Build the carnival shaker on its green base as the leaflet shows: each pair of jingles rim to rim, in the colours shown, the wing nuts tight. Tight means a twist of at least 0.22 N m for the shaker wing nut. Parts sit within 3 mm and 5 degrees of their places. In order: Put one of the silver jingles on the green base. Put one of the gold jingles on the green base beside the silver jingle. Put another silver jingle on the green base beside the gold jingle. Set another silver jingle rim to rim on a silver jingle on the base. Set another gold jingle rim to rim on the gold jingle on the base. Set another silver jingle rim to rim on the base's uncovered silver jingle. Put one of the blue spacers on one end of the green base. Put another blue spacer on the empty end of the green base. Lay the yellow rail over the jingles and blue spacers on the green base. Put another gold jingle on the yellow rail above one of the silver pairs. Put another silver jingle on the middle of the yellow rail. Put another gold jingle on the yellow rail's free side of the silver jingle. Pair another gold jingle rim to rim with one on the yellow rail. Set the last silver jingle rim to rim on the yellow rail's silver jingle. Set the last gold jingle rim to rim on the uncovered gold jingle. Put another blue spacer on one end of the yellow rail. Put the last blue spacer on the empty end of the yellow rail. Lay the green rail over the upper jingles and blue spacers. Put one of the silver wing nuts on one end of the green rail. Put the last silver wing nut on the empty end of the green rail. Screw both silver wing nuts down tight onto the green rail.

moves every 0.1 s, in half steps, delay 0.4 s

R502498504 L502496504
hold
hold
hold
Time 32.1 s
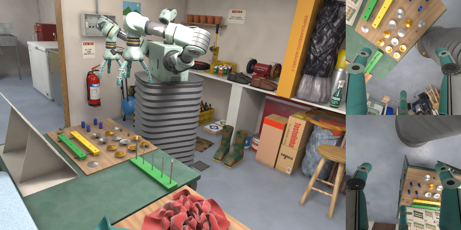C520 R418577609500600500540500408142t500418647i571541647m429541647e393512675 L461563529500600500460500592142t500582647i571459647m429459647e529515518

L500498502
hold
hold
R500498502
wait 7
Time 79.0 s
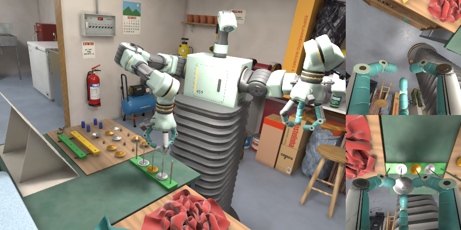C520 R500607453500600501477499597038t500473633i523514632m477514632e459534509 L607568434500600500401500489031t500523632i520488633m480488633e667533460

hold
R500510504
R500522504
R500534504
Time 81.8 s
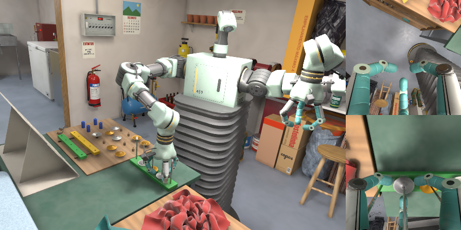C520 R502636453500600500477500597049t500467634i528516633m472516633e460553505 L607568434500600500401500489031t500523632i520488633m480488633e667533460

R496366506t500503499i497498499m503498499
R481386517
R462412533t500503499
R434452557t500501499i498499499m502499499
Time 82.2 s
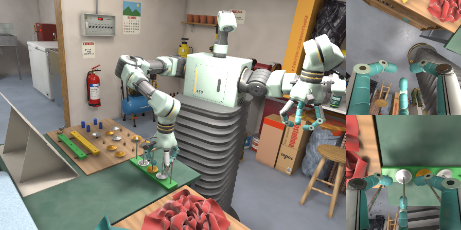C520 R502622453500600500477500597050t500467634i528516633m472516633e460545506 L607568434500600500401500489031t500523632i520488633m480488633e667533460

R411480575i499500500m501500500
R396498586t500499500i498499499m502499499
R390504590t500501500i495497498m505497498
R391506592i501500500m499500500
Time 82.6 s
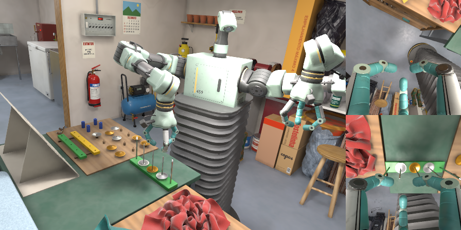C520 R498604456500600499477501597043t500470633i526515633m474515633e457532511 L607568434500600500401500489031t500523632i520488633m480488633e667533460

R391506592t500501500i502501501m498501501
R391508592
R394512590
R406534579
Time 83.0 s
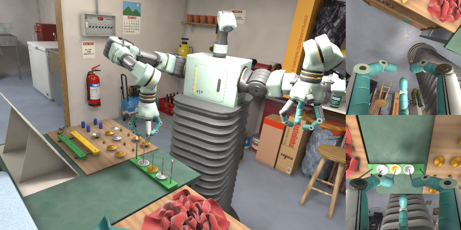C520 R481604469500600499477501597038t500470632i523513631m477513631e444530525 L607568434500600500401500489031t500523632i520488633m480488633e667533460

R421558566
R449588544502500502500
R474604524
R491596511
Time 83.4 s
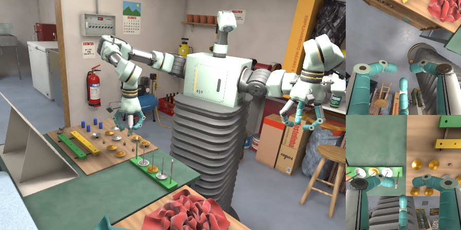C520 R463606484500600499477501597042t500471632i525514632m475514632e432531543 L607568434500600500401500489031t500523632i520488633m480488633e667534460

R498574504
R500542502
hold
hold
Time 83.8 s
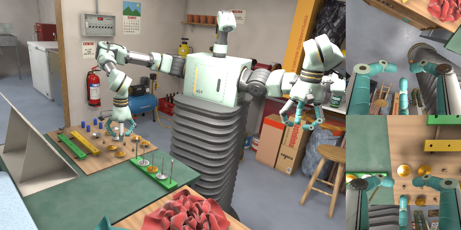C520 R454620491500600500477500597042t500471632i525514632m475514632e426538552 L607568434500600500401500489031t500523632i520488633m480488633e667534460

hold
hold
R498518502
R498536502
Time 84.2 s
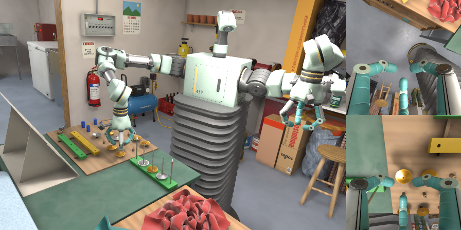C520 R454628491500600500477500597042t500471632i525514632m475514632e426544551 L607568434500600500401500489031t500523632i520488633m480488633e667534460

R498550504
R500546502
R500538502
R500530502t500503500i497498500m503498500e503516490
R500520502i497499499m503499499
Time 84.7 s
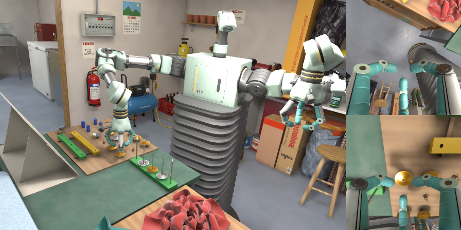C520 R454632491500600500477499597042t500471632i525514632m475514632e426546550 L607568434500600500401500489031t500523632i520488633m480488633e667534460

R498510504i498499500m503499500
R498506504i498499499m502499499
R498506504t500503499i495497498m505497498
R498506504500500498500
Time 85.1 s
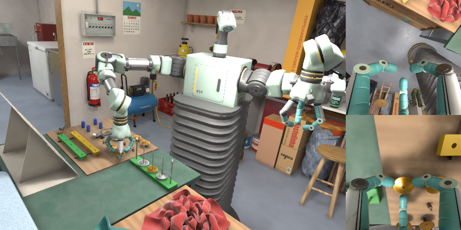C520 R454638491500600500477500597040t500472632i524514632m476514632e426550549 L607568434500600500401500489031t500523632i520488633m480488633e667534460

hold
hold
hold
R500488504
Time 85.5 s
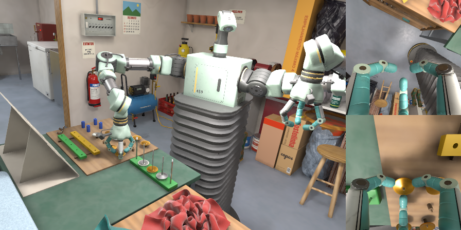C520 R454638491500600500477500597039t500473632i524514632m476514632e426550549 L607568434500600500401500489031t500523632i520488633m480488633e667534460

R500466504
R500432502
R500402502
R500380504
R502374504
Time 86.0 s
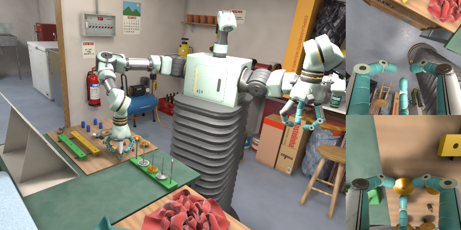C520 R454638491500600500477500597039t500473632i524514632m476514632e426550549 L607568434500600500401500489031t500523632i520488633m480488633e667534460

R508380497
R517398489
R540428471
R565460455
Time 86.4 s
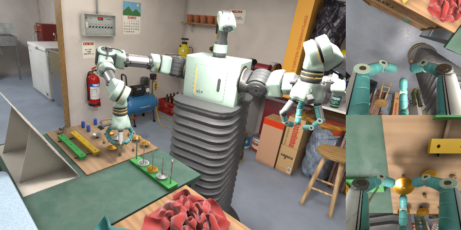C520 R454628491500600500477500597039t500473632i524514632m476513632e426542552 L607568434500600500401500489031t500523632i520488633m480488633e667534460

R588484439
R599498428
R603502426e560500391
R603506426
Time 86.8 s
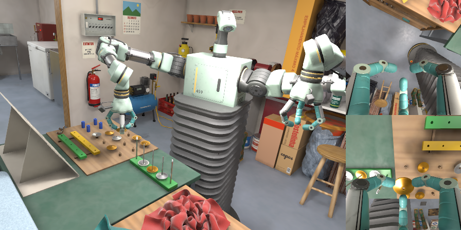C520 R457607489500600500477500597039t500473632i524514632m476514632e428532552 L607568434500600500401500489031t500523632i520488633m480488633e667534460

R599504430
R592504437
R574502450
R553502464
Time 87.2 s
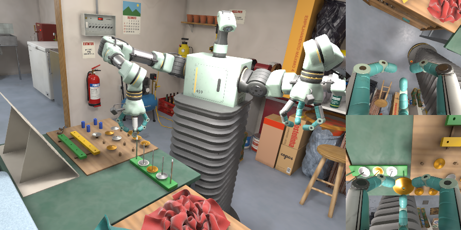C520 R472606478500600500477500597039t500473632i524514632m476514632e435531536 L607568434500600500401500489031t500523632i520488633m480488633e667534460

R531500480
hold
hold
hold
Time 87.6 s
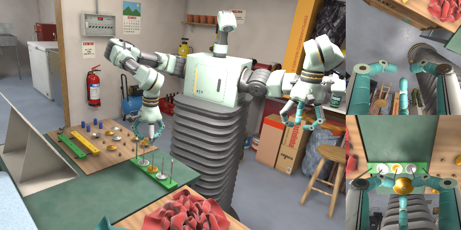C520 R486607467500600501477500597039t500473632i524513632m476513632e446532521 L607568434500600500401500489031t500523632i520488633m480488633e667534460

hold
hold
R500510504
R498522504
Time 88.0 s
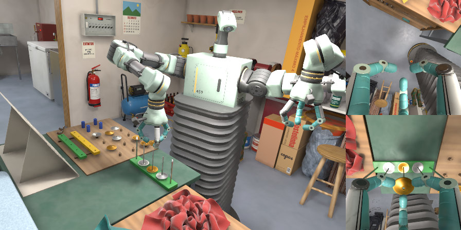C520 R492607463500600500477500597039t500473632i524513632m476513632e449532518 L607568434500600500401500489031t500523632i520488633m480488633e667533460

R498532504
R498534504t500503498i495499499m505499499
R498532502
R500530502
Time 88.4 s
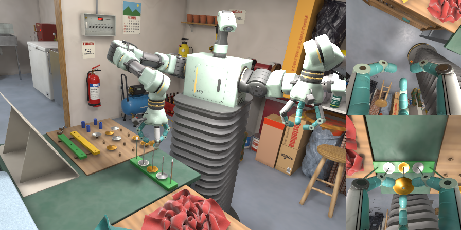C520 R492608463500600500477500597039t500473632i524513632m476513632e449532518 L607568434500600500401500489031t500523632i520488633m480488633e667533460

R500528502
R500530504
R498546504
R498564504
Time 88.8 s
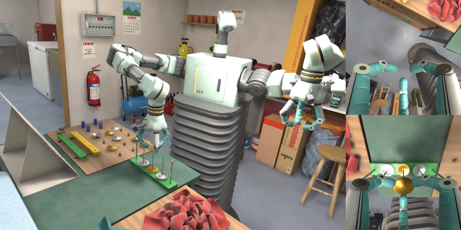C520 R492614463500600500477500597039t500474632i524514633m476514633e449536517 L607568434500600500401500489031t500523632i520488633m480488633e667533460

R498578504
R500578504
R500564504
R500546502t500501499i496499498m503498498
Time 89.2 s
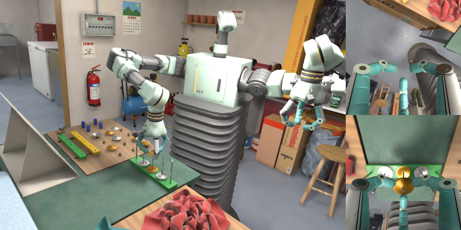C520 R492621463500600500477500597039t500474632i524514633m476514633e449540516 L607568434500600500401500489031t500523632i520488633m480488633e667533460

R500526502t500501500i499499500m501499500
Rt500499500i501500500m499500500
Rt500498500i502501500m498501500
Rt500496500i504502500m497502500
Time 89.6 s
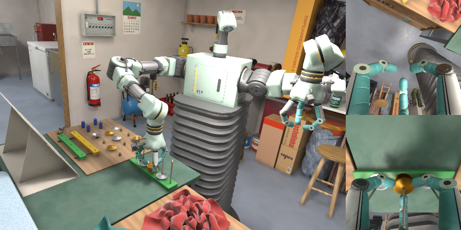C520 R492632463500600500477500597039t500474632i524514633m476514633e449549515 L607568434500600500401500489031t500523632i520488633m480488633e667534460

Rt500495501i504503501m496503501
Rt500496502i503502501m497502501
hold
hold
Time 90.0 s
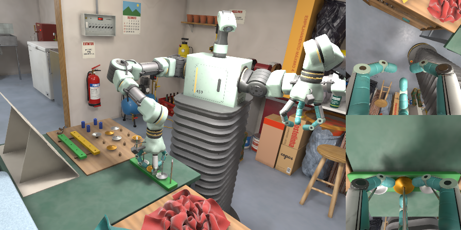C520 R492636463500600500477500597041t500472632i525515633m475514633e449551514 L607568434500600500401500489031t500523632i520488633m480488633e667534460

R498478504
R498456504
R500420502
R500396502
R500374502
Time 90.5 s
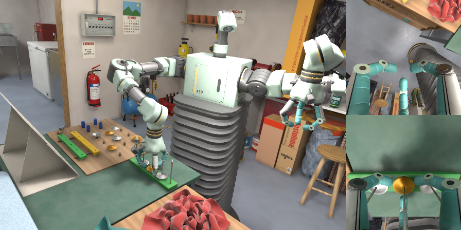C520 R492636463500600500477500597049t500468634i528517634m472517634e449551514 L607568434500600500401500489031t500523632i520488633m480488633e667534460

R498370506t500503499i497498499m503498499
R489384517t500502499
R476408534t500502499
R456446561t500501499i498499498m502499498
